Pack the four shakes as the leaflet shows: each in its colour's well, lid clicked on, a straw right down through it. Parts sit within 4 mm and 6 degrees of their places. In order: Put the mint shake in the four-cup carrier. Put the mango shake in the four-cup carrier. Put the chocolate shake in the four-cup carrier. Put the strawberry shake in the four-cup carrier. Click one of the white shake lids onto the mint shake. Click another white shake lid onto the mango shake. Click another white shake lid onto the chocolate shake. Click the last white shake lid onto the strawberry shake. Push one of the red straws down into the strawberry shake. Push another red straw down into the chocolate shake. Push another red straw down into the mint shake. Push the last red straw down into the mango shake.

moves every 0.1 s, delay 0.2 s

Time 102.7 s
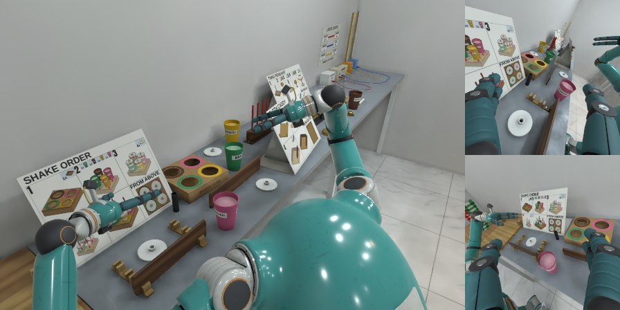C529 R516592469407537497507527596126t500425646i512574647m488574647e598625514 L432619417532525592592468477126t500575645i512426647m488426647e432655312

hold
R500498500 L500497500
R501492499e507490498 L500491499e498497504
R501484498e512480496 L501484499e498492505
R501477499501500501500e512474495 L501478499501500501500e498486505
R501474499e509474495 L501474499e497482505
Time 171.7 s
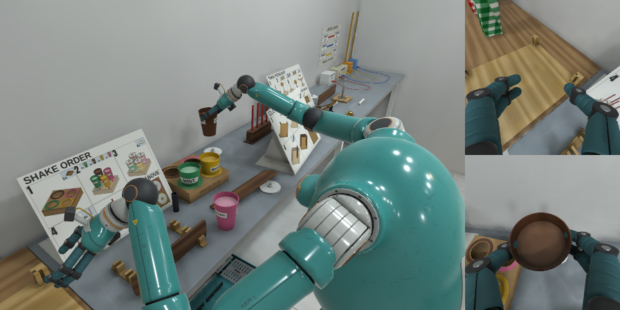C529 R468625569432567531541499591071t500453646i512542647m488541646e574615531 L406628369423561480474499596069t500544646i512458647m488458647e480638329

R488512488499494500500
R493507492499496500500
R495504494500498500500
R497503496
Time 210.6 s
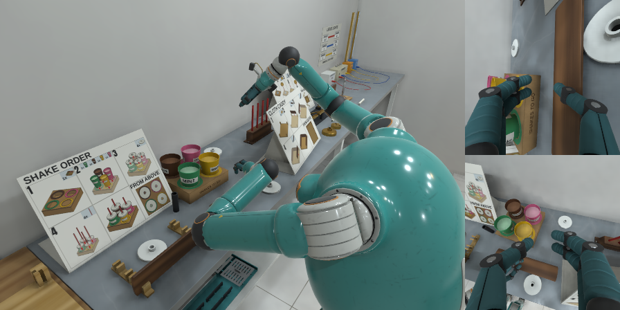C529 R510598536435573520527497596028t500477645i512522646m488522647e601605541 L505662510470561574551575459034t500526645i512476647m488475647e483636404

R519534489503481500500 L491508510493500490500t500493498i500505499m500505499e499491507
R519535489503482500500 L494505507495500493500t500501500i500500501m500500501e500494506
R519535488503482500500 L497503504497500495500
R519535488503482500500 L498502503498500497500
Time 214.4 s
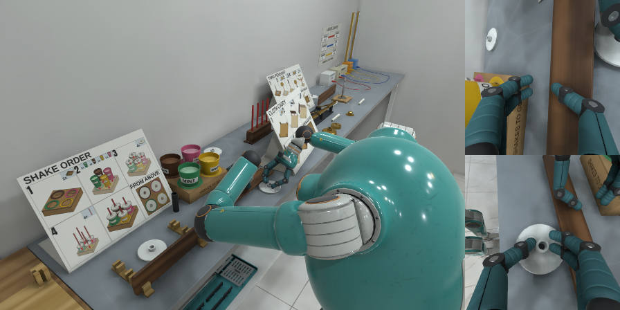C529 R535671513442574466431478569018t500482645i512517646m488518647e640647522 L501670515482574565565559451028t500522645i512477647m488477647e484634408

R499508502t500503501 Lt500505501
Rt500500499i500499500m500497500
Rt500504498i500497498m500493498 Lt500506501
Rt500509496i500493497m500489497 Lt500507501
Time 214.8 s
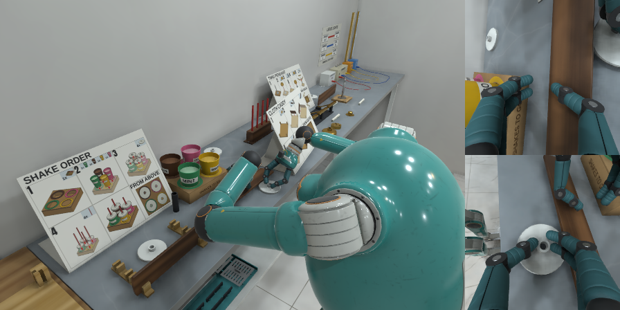C529 R535672512442574465431479569014t500485645i512513646m488519647e640647522 L501670515482574565565559451028t500522645i512477647m488477647e484634408

R499504502t500511496i500493497m500489497
R499502501
R498501502500500499500 Lt500507502
R497501503 L500500500t500508502
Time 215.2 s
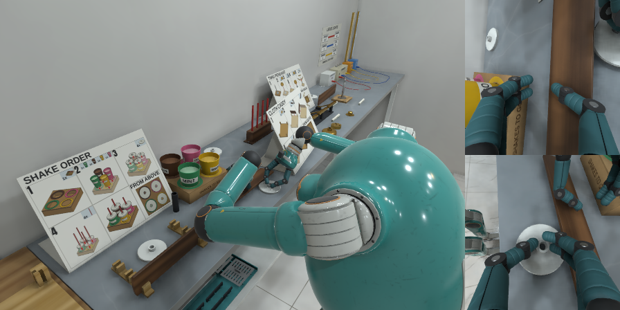C529 R535672512442574466431478569009t500485644i512506643m488518646e640647522 L501670515482574565565559451028t500523645i512477647m488477647e484634408

R497501503
R497501503 L500501500
hold
hold
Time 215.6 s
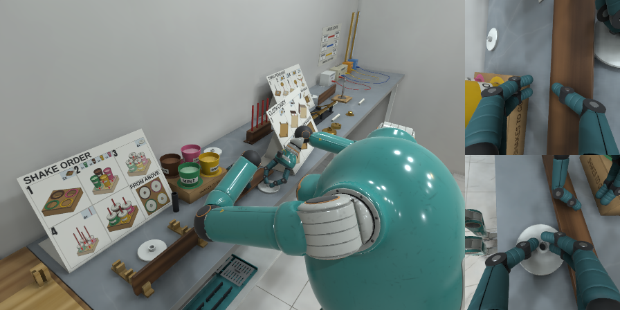C529 R534672513443575466431478569009t500485644i512506643m488517646e639647523 L501669515482574565565559451030t500524645i512477647m488477647e484634408

L503498498501500502500
L506493495502500503500t500507502
L511486491505500506500
L514481488507500508500t500502501
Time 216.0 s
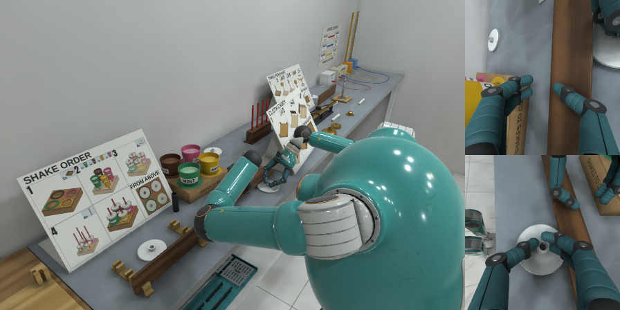C529 R534672513443575466431478569009t500486644i512506643m488518646e639647523 L502668514480572566563561452034t500528646i512477647m488477647e484634407

R500500501 L517485484507500509500t500496499
R500499501 L518491482506500509500t500494499e499505494
R499497501t500507498i500500501 L515498483505500507500t500495499e500506493
R499496500t500503500i500503502m500493498 L511503486505500505500e501508493
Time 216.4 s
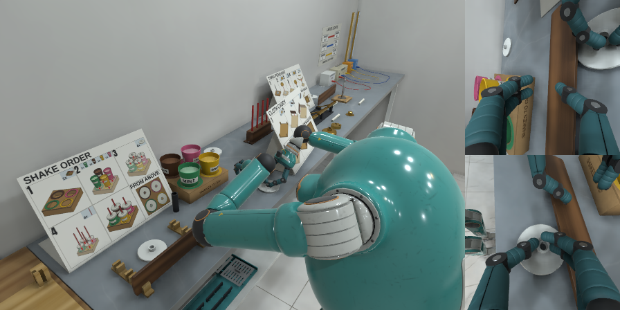C529 R533671514443575466431478569008t500486644i512506643m488518647e639647523 L509661507472562573555573459033t500527646i512477647m488477647e483636404

R498495500t500502500i500504502 L507505490503500504500
R498495501m500493498 L504504494502500503500
R498494502 L503502497
R498495502t500504498i500500501 L502502498
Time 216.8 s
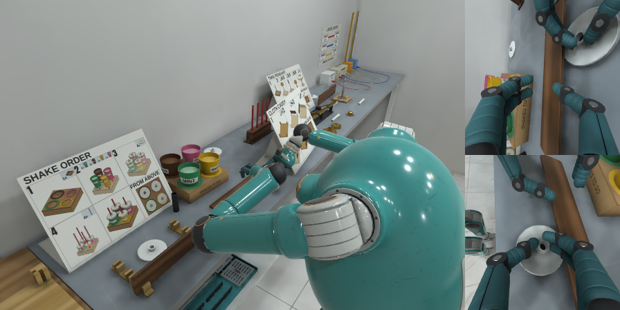C529 R533669514443575466431478569010t500485645i512509645m488517647e637646524 L512662503468556576549578463030t500525646i512477647m488477647e483639402

R498495502i500499500
R497495502t500503499
R497495502t500503499i500498499m500497499
R497496502t500497502i500504501m500500501
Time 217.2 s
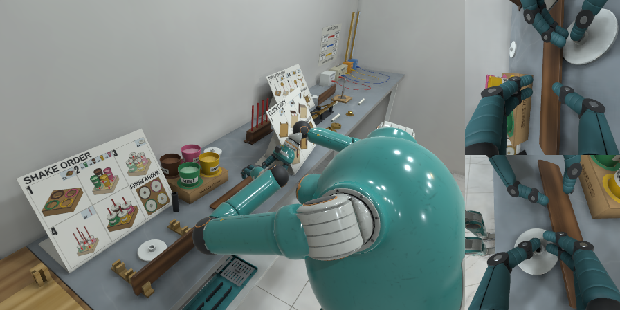C529 R532667515443575466431479569004t500489643i512509645m488512645e636645525 L513663502468556576549579463030t500525646i512477647m488477647e484639402

R499498501t500498501i500501500
Rt500496502i500504501m500503501
R500500500t500500501i500500501m500500501
R498500501500500499500t500505498i500496499m500496499 L500500501499500499500
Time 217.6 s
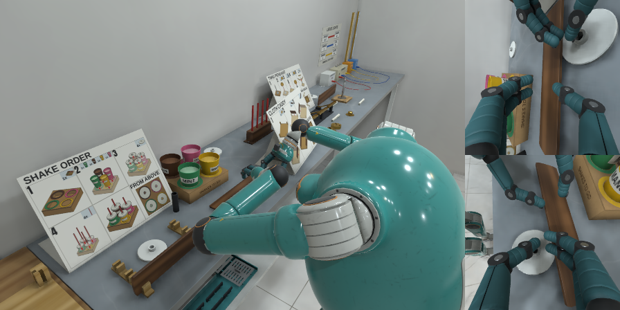C529 R531666515443575466431479569007t500487645i512511646m488513646e635644526 L513663502468556576549579463030t500525646i512477647m488477647e484639402

R496500503501501497500t500500501i500501501m500500501 L501501502497500497500
R491500507503502495500t500498501 L501501503495500494500
R486500510504503492500m500502501 L501502505493500491500
R481500513505504489500i500502500 L501504506491499488500
R477501515506505487500 L501504507489499486500
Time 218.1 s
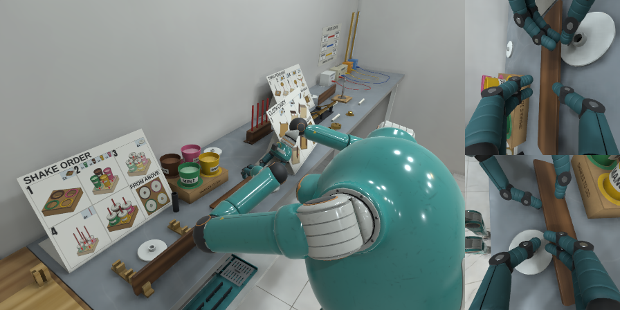C529 R528666517446578469431480570007t500487645i512511647m488512647e629642529 L513663503471562573554573459030t500524646i512477647m488477647e484638404

R475502516507505486500 L501504507489500487500
R476504516507505485500 L500504506491500488500
R478506515506504486500 L501507505493499491500e502496506
R481506513506504489500 L501510504496500495500e502498504
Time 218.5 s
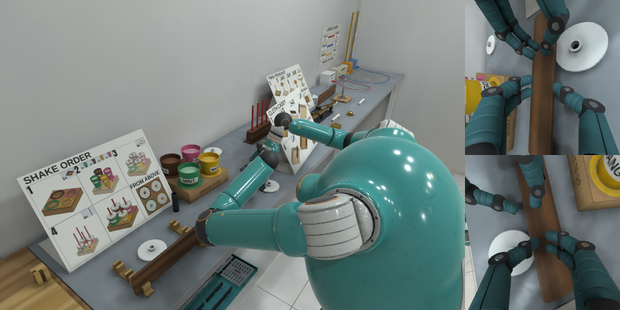C529 R519667524461590480433487573008t500487645i512512646m488513647e610636534 L514665506484577562567555450030t500524646i512477647m488477647e485636408

R487505509505503492500 L501510503
R491504506503502494500 L501509501500500499500
R494503504502502496500 L501506500
R496501502 L500504500
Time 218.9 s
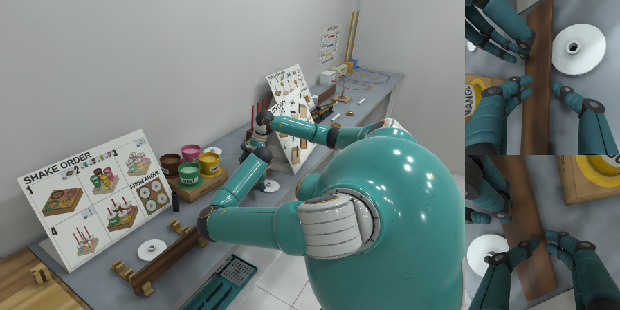C529 R512669529475596488435492576008t500487645i512512646m488513647e598632534 L514669508490581558571547447030t500524646i512477647m488477647e486636409

R498501501
R499501501500500499500 L500501500
hold
hold
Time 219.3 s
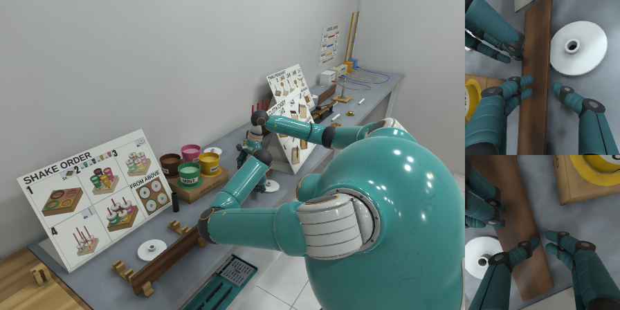C529 R510670530477597490436493576008t500487645i512512646m488513647e596632533 L514671508490581558571547447030t500524646i512477647m488477647e487637408

hold
R500501500
R498502501
R497504502501500500500
R498504502
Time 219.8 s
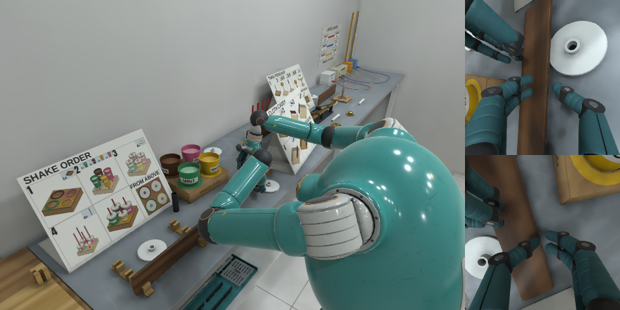C529 R510670530478597490436494576008t500487645i512512646m488513647e595632533 L514671508490581558571547447030t500524646i512477647m488477647e487637408

R499504501
R500503500
R500503500
hold
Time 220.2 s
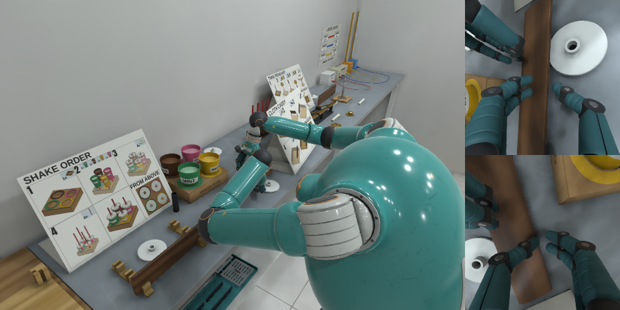C529 R509672531478597491436493576008t500487645i512512646m488513647e595632533 L514671508490581558571547447030t500524646i512477647m488477647e487637408

R500502500
R501503500
R501504500
R500500500
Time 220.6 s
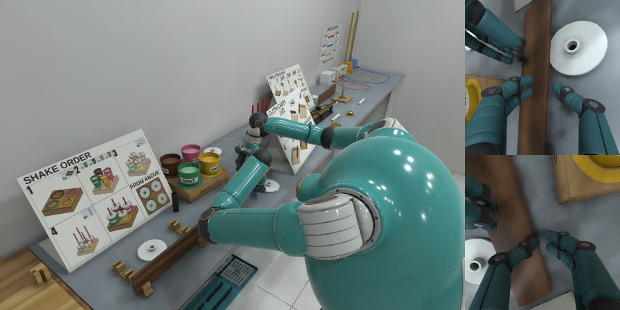C529 R509672531478597490436493576008t500487645i512512646m488513647e595632533 L514671508490581558571547448030t500524646i512477647m488477647e487637408

Rt500498501
hold
Rt500498501
hold
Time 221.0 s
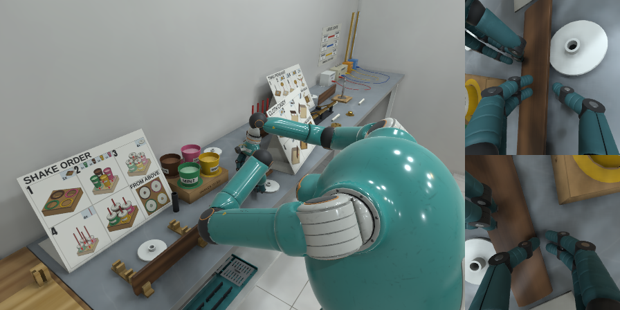C529 R509672531478597491436493576008t500487645i512512646m488513647e595632533 L514671508490581558571547447030t500524646i512477647m488477647e487637408

Rt500498501
hold
R500501500t500498501 L499503501
R500502500499500500500 L497505502
L496504503
Rt500497501 L496502503
L497501503
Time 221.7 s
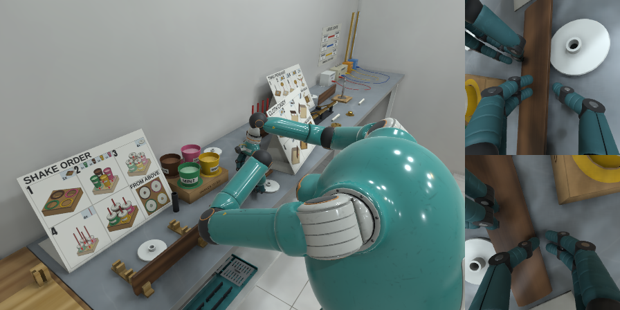C529 R509672531478597490436494576008t500487645i512512646m488513647e595632533 L514672508490581558571547448030t500524646i512477647m488477647e487637408

L497501503
L497501502
L497501502
L497499502501500502500
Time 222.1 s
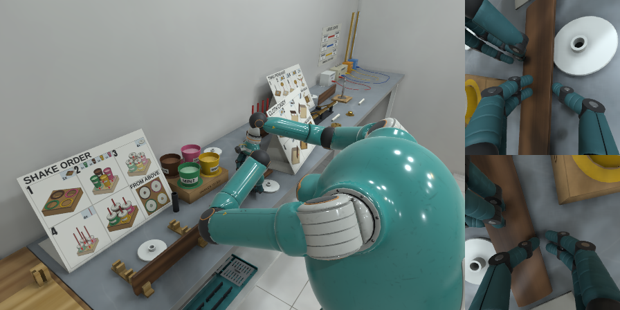C529 R509672531478597490436494576008t500487645i512512646m488513647e595632533 L513672509490581558571547447030t500524646i512477647m488477647e487637409

Rt500496501 L498498501502500503500
R500501500 L499497501503500504500t500498499
L499495501504500505500
R499500501 L499493501505499506500
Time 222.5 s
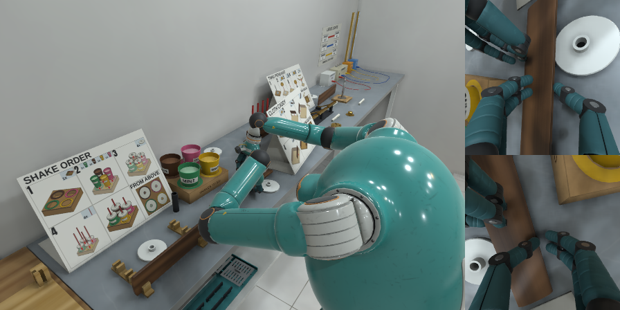C529 R509672531478597490436494576008t500487645i512512646m488513647e595632533 L512671509488579560570550448032t500526646i512477647m488477647e487637408

L499493501505499507500t500496499
Rt500496502 L499493501505500507500
R499500500 L498493501506500507500t500496499
R499500501t500495502 L498494501506500507500
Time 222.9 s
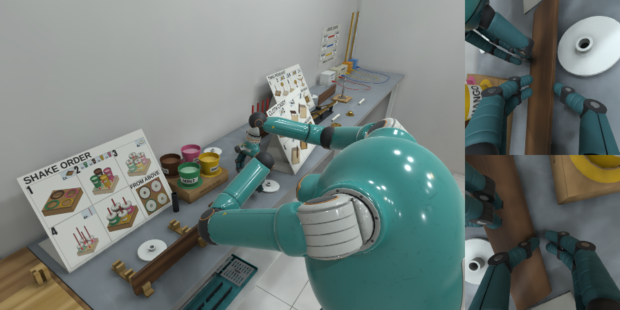C529 R509672531478597490436494576008t500487645i512512646m488513647e595632533 L512669510481574565565559452032t500526645i512477647m488477647e487637408

L498494501505500507500
R499500501 L497494502505500507500
L498495502505500507500
R499501500 L499496501505500506500t500498500e499498500
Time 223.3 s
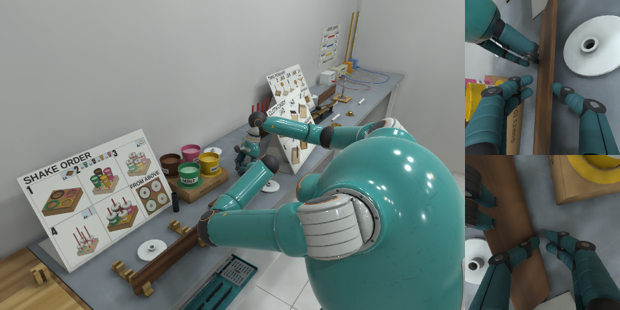C529 R509672531478597490436494576008t500487645i512512646m488513647e594632533 L511666510474566570558569457030t500524645i512477647m488477647e486638407

R499501500 L499496501504500505500
L499496501503500504500
R499501500t500496501 L499498501502500502500
L498501502t500500501
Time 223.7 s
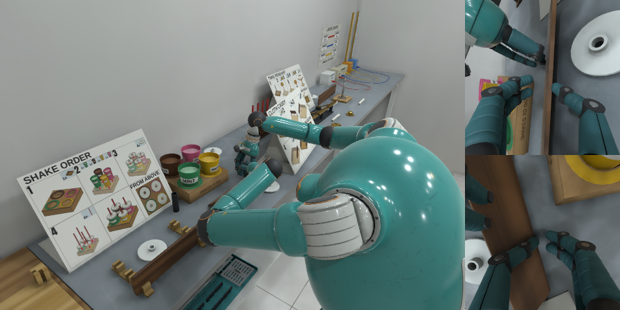C529 R508672532478597490436494576009t500486646i512512646m488513647e594632533 L510663511468559574552576461028t500523645i512477647m488477647e486637407

L497503503499500499500
Rt500497501 L496505503498500498500
L495504504499500498500
L495505503499500498500
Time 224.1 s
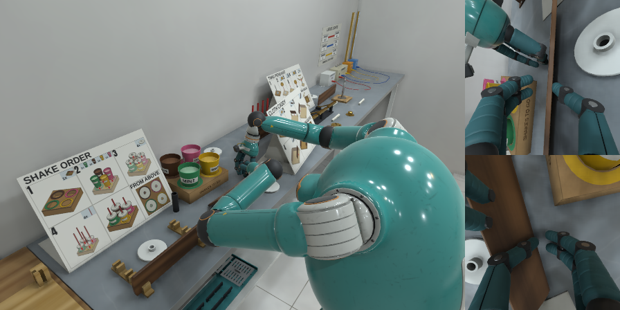C529 R508672532478597490436494576010t500485646i512512646m488513647e594632533 L509664512468559574552576462030t500524646i512477647m488477647e486637407

L496504503499500498500t500500499
L497502502499500499500
Rt500498501
L500500500t500499499
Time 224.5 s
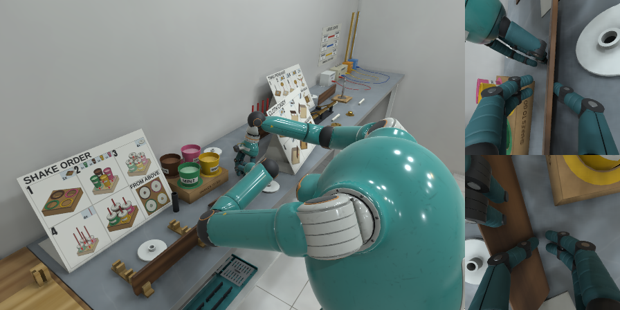C529 R508672532478597490436494576010t500486646i512512646m488513647e594632533 L507666513470561573554574460030t500524646i512477647m488477647e486637407

hold
Li500502500m500501500
L501501499t500493498i500506498m500505498
L502502499t500488496i500510497m500510497
L502503499t500482494i500514495m500514496
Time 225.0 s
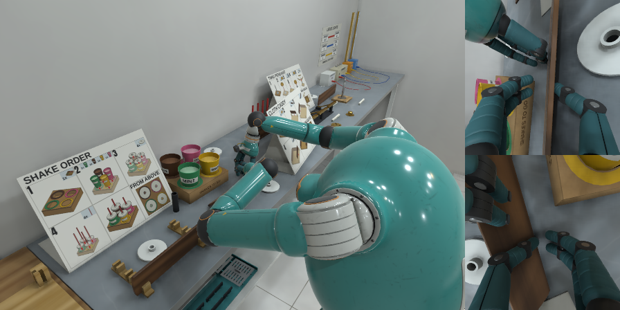C529 R508672532478597490436494576009t500486646i512512646m488513647e594632533 L507666513470561573554574460028t500524645i512479647m488478646e486637407

L502502499t500487495i500509497m500509497
Rt500498501 L502502499t500490497i500506498m500506498
L502502499t500492497i500505498m500504498
Rt500498500 L502502498t500493497i500506498
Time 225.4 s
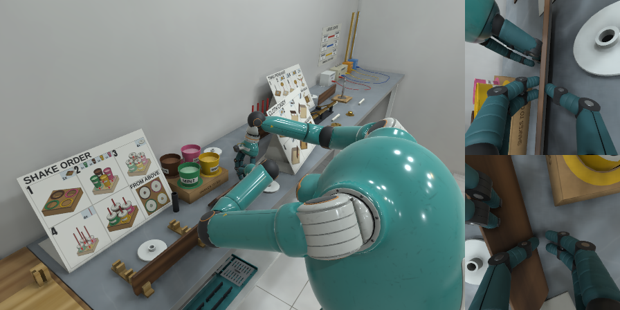C529 R508672532478597490436494576009t500486646i512512646m488513647e594632533 L508667512470561573554574460005t500511641i512489643m488489643e486638407

L501502498t500489496i500511497m500509498
Rt500499500 L500502499
L500501500
Lt500487494i500511496m500510497
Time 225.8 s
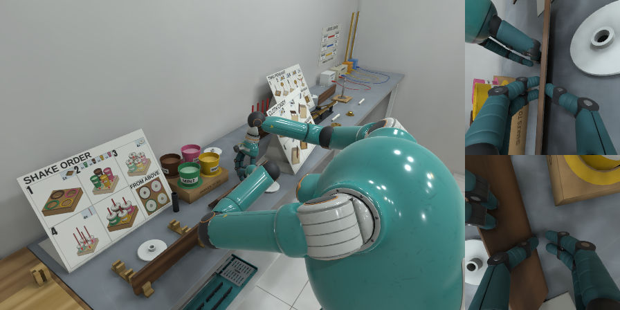C529 R508672532478597490436494576010t500485646i512512646m488513647e594632533 L509668512470561573554574460003t500510642i512490644m488490644e487639406

Lt500486494
L500501500i500511496
Rt500500501 Lm500510496
Rt500501500
Lt500485493i500512495m500511495
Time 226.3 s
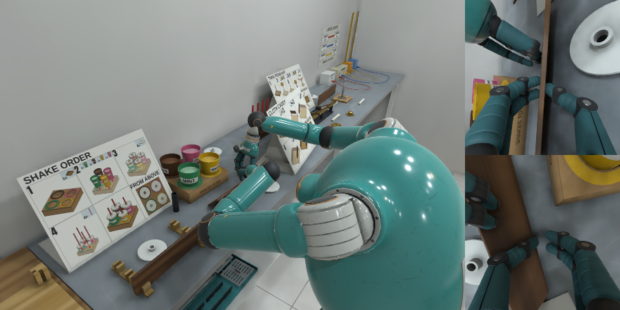C529 R508672532478597490436494576010t500485646i512512646m488513647e594632533 L509668511470561573554574460003t500510643i512491644m488491644e487639406

hold
hold
R502494500
R504488499500500501500t500496500i500504500m500504500
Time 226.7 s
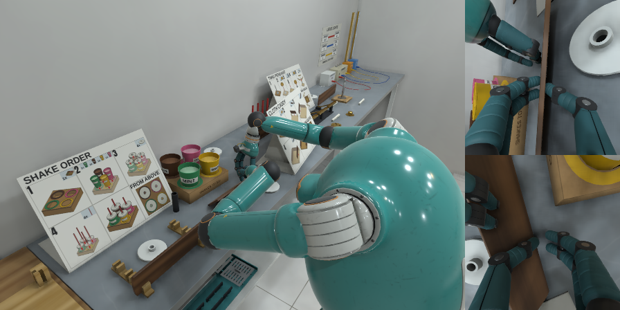C529 R508672532478597490436494576009t500486646i512512646m488513647e594632533 L509668512470561573554574460003t500510643i512491644m488491644e487639406

R509479497t500490500i500510500m500510500 L499500501499500498500
R515473494499500502500 L499499502497500496500
R522472491497499508500 L497497502495500494500
R530476487495498514500e548506504 L496496503493500492500
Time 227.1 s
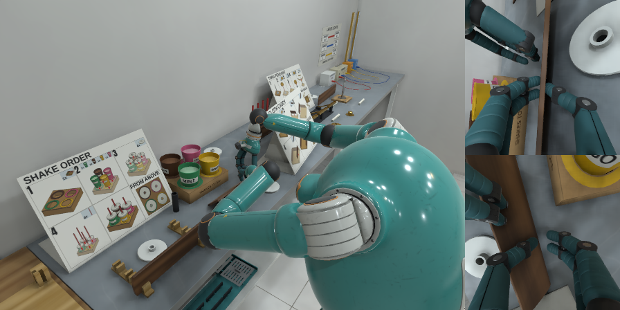C529 R511665531477597490436493576021t500480646i512518646m488518647e597629535 L509668512471562573555573459003t500510643i512491644m488490644e487639407

R536481485493498516500e558511499 L495494504491500490500
R539485484492498517500e564511493 L495494504490500488500
R540493484493499516500e566512486 L494494505489500487500
R540501485494499515500e564514479 L494494505489500487500
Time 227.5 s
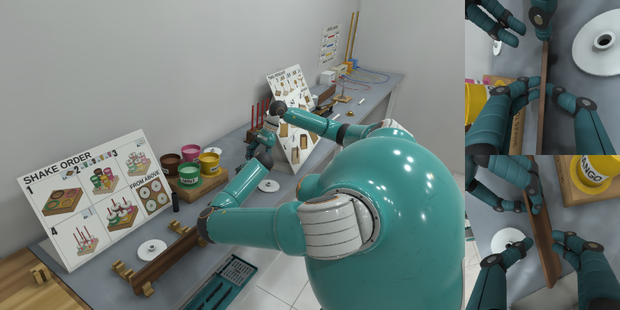C529 R524655525458589482436486576029t500476646i512522647m488522647e621632535 L507666513480573565564560452003t500510643i512491644m488491644e485634410

R532506489495498512500e550514478 L494495505489500487500
R523506493496499508500e534512481 L494495506489500486500
R514505496498499505500 L493496506489500486500
R508503497499499503500 L493497505490500488500
